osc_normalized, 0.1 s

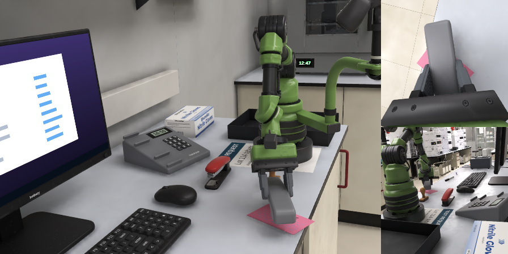R 221 345 63, 17 48 -86, 94 -34 0, 40. Camera 673 1118 477, -31 -91 -28, -94 34 -6

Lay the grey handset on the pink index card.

[0.001, -0.001, -0.047, 0.000, 0.000, 0.000, 1.00]
